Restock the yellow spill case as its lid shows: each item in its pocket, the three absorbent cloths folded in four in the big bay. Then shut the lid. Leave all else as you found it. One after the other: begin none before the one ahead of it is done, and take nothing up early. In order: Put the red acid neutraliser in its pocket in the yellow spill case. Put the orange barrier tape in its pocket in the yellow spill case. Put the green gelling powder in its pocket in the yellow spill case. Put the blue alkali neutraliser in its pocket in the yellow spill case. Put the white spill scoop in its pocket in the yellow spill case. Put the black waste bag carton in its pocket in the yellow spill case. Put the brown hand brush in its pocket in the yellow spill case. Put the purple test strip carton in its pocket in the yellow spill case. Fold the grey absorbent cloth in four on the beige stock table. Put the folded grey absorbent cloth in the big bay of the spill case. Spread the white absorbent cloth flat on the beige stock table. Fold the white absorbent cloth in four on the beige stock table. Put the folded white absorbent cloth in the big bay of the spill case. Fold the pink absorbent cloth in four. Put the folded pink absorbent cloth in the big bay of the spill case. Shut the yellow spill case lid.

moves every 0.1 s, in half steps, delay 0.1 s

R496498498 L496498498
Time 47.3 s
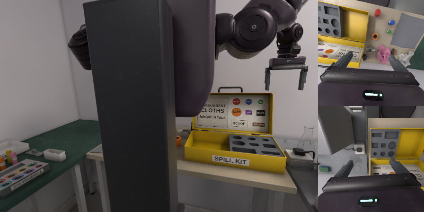C513 R627533429500600500404500526110e608436359 L528518482500600500404500527110e460442448

E510503
R498498497 E535511
E568521
E597529
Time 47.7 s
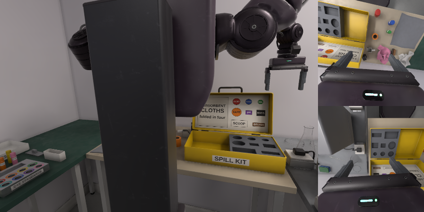C513 R627533429500600500404500526110e608436359 L528518482500600500404500527110e460442448

E611533
L497500497 E606532
E582525
E548515
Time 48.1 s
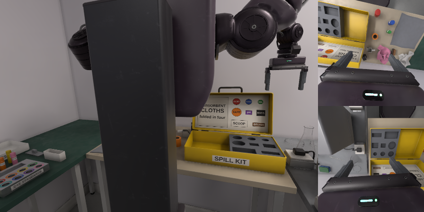C513 R627533429500600500404500526110e608436359 L528518482500600500404500527110e460442448

hold
hold
hold
hold
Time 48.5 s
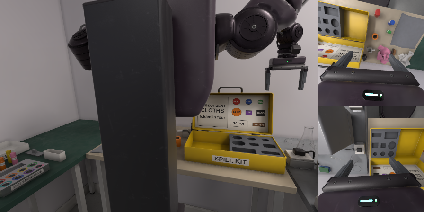C513 R627533429500600500404500526110e608436359 L528518482500600500404500527110e460442448

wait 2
L474506498500502500500e482492498
L446512497500504500500e456486499
L424516497500506498500e432494505
L408522497500508498500e420504509
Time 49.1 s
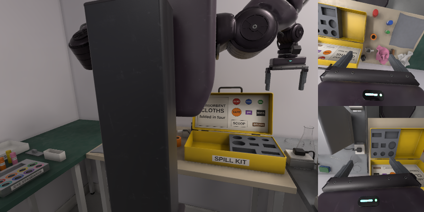C513 R628533429499600500404500526110e608436359 L523520482500600500404500528110e455440448

L404524495500510500500e420506507
L406526495500508500500e424508501
L408526497500508500500
L408524497500508500500
